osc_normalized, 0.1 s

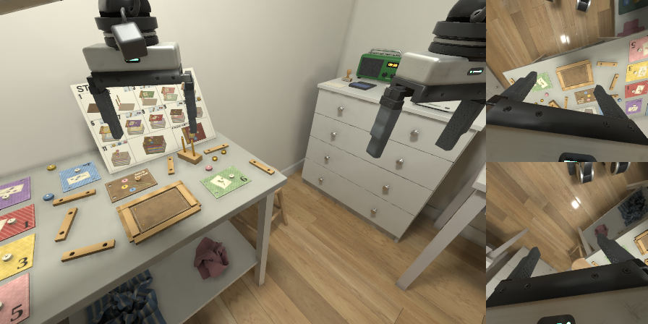R 350 -307 292, 0 0 -100, 0 100 0, 110. L 464 75 296, 0 0 -100, 0 100 0, 110. Base. Head -10 35. Camera 126 -15 452, 80 -14 -58, -17 -99 0

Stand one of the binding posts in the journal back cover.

[0.000, 0.000, 0.000, 0.000, 0.000, 0.000, -1.00, 0.000, 0.000, 0.000, 0.000, 0.000, 0.000, -1.00, 0.115, 0.002, 0.084, 0.000, 0.000]
